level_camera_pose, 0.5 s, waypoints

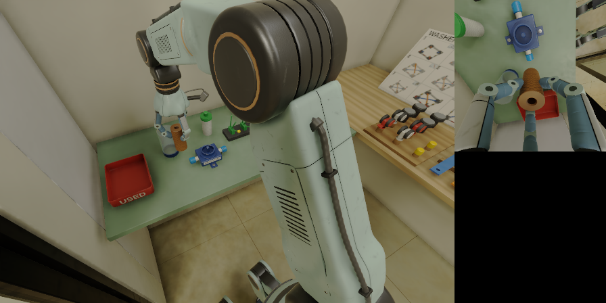R -150 430 480, 0 100 0, -30 0 -95, 31, tips 0 -21 147, 21 13 146, -21 13 146. Camera 583, 0 73 68, 100 0 0
R463608370500600500470500405031t500500500i500500500m500500500

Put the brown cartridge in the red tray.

R435608358500600499470499405016t500514493i484490492m517489491
